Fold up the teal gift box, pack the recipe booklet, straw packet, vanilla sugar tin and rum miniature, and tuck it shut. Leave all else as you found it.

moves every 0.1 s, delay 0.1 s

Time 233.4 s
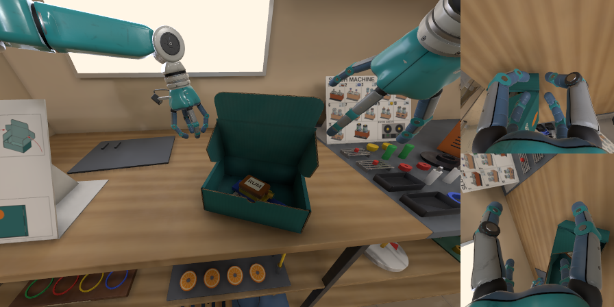C532 R564521315518574565418547468126t500427623i572500623m500573623r427500623e620475250 L476551353517598496452512587038t500525623i526500623m500474623r474500623e410487312 E519532

Re498541496 L500497500
R500500499500500499500e494543496
Re493541495
R499499499e490540495
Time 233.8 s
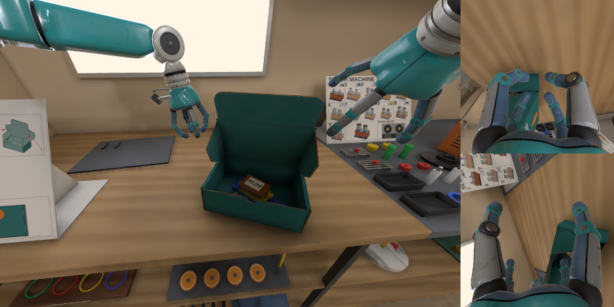C532 R564522315518575564418547468126t500427623i572500623m500573623r427500623e618493248 L476551353517598496452512587038t500525623i526500623m500474623r474500623e410488312 E519532

Re486539495
Re483539494
Re481538493
Re478537493
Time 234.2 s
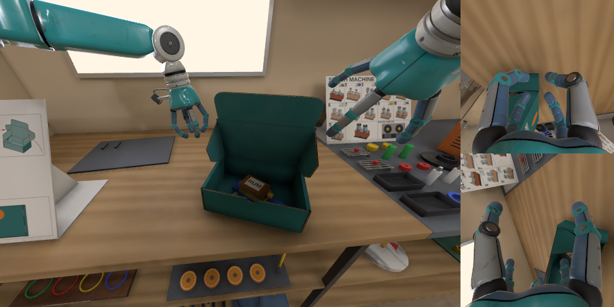C532 R563522315518574564418547468126t500427623i572500623m500573623r427500623e611510246 L476551353517598496452512587038t500525623i526500623m500474623r474500623e410488312 E519532

R498499499e476533494 L500500500t500498501i498500501m500503500r502500501
R483499504e475516506 L508510507500500496500t500496501i496500501m500505500r504500501
R465500510 L518524516499501491500t500495500m500505500r505500500
R454500514500501500500 L523532522499502489500t500494500i494500500m500506500r506500500
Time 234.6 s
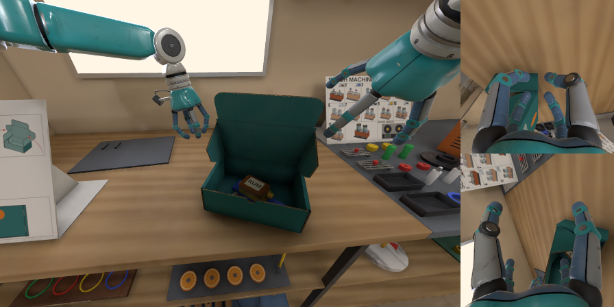C532 R559522316518574565418547468126t500427623i572500623m500573623r427500623e600518249 L479555356522598495453515587033t500523624i524500624m500477623r476500624e414492313 E519532

R452500514500501500500 L524532522499502489500t500494500i494500500m500506500r506500500
R452499513501501500500 L528528514499501491500t500495500i494500500m500506500r506500500
R453499513501501500500 L533524505500500493500t500494500i494500500m500506500r506500500
R461503513502501499500 L537520497501500496500t500494500i493500500m500506500r506500500
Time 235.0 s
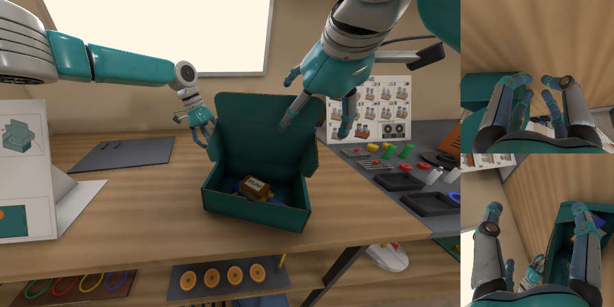C532 R538522322519574564417547470126t500427623i572500623m500573623r427500623e583514258 L491569363536593492458524588020t500516623i517500624m500483624r482500624e430502312 E519532

R471508513504500499500 L540517489500500498500t500494500i493500500m500506500r506500500
R481512512506500499500 L542515485t500494499i493500499m500506499r506500499
R488515510508500498500 L542515484t500494499i493500499m500506499r507500499
R492513502511500497500 L535512485t500495500i493500500m500506500r506500500
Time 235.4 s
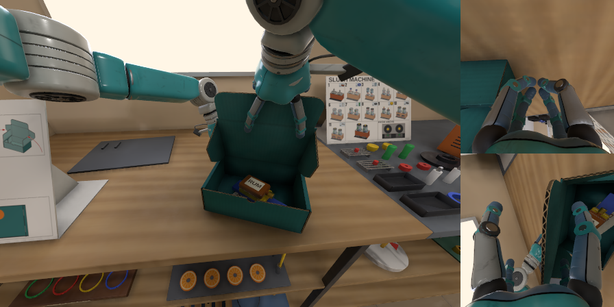C532 R526527329521569569418551474126t500427623i572500623m500573623r427500623e575514259 L509577359538592492459525588005t500509623i510500624m500490623r489500623e446506310 E519532

R494510493515499496500e501519488 L526508486501500499500t500496500i494500499m500505500r505500500
R496507488517499495500e503521486 L518505487t500496500i494500499m500506500r506500500
R496506486517500495500 L512503487t500495497i491500495m500507496r508500496
R497505489517500495500 L507501491t500494497i490500495m500508495r509500495
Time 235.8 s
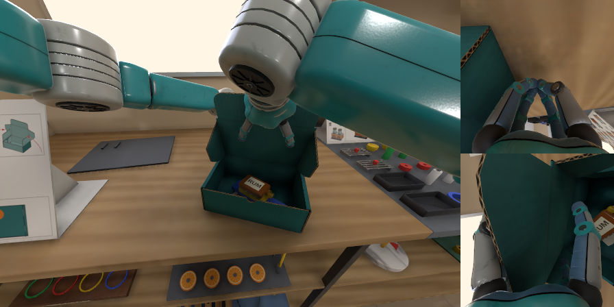C532 R524531327525551582422561486126t500427623i572500623m500573623r427500623e576521255 L520581353539592492459525588001t500507625i508500625m500493625r492500625e451508308 E519532

R497504491517500494500 Lt500493497i489500495m500508495r509500495
R497504491517500494500 Lm500508496
R498504491517500495500 Li490500495
R498507491515500495500 Lt500494497r508500496
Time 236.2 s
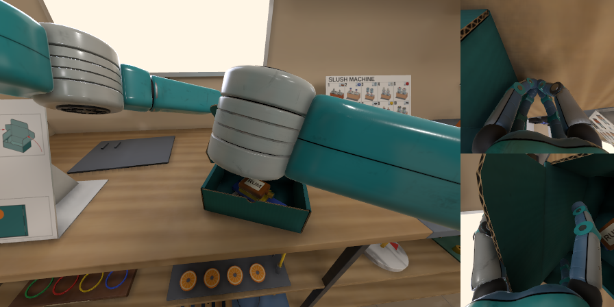C532 R523532323528527592427568502126t500427623i572500623m500573623r427500623e578524252 L521581352539592492459525588000t500506625i507500625m500493624r492500624e451509307 E519532

R497512492512500496500 Li491500495
R497517492507500497500r501500501 Lt500495496
R498521493504500498500
R499524494
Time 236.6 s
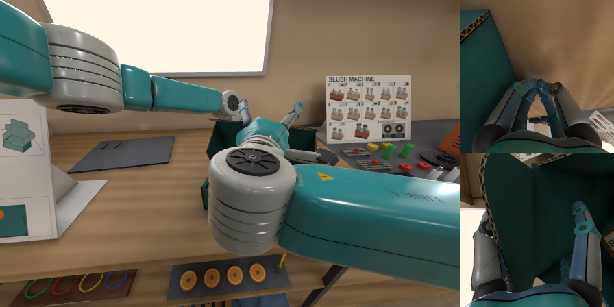C532 R522537320528512595430570512126t500427623i572500623m500573623r427500623e577528249 L521581352539592492459525588000t500506624i507500625m500493624r492500624e451509307 E519532

R499525494501501499500
R500522496505501498500t500499500
R501519501510500497500r501500500
R502514505513500495500r502500500 Li492500495r507500496
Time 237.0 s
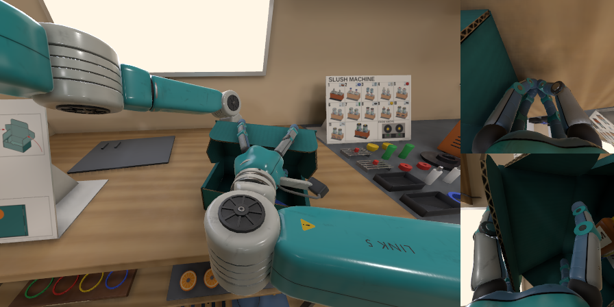C532 R522546318529505596431570517126t500426623i572500623m500573623r426500623e574531246 L521581352539592492459525588000t500506624i507500625m500493624r492500624e451509308 E519532

R503511506515500494500t500502501 Lt500495497m500507496
R503508507515500494500r506500502
R504504508515501495500t500504502r507500503 Li492500496
R503502505510501496500t500505501r508500503
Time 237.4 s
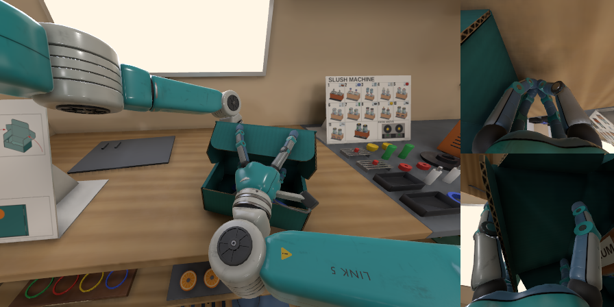C532 R522548321528481594436569533126t500424622i572500623m500573623r423500621e569532246 L521581352539592492459525588000t500506623i507500624m500493624r492500624e451509308 E519532

R502502502t500505501r509500503
R502502501500500499500t500505501r509500503
Rr509500504 Li492500496
Rt500505502r510500504 Lt500496497
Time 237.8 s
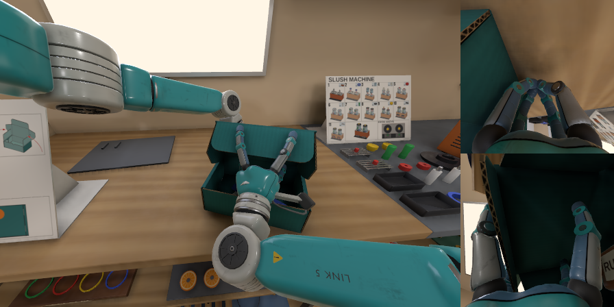C532 R522548322527473592437568538126t500426622i572500623m500573623r424500621e568532246 L521581352539592492459525588000t500506623i507500624m500493624r492500624e451509308 E519532

hold
Rt500506502r511500504
Re498494505
Rt500506502r512500504e497490509 Li493500496
R501502500t500505502i498500500m500497500r509500504e498490510 Lm500506496
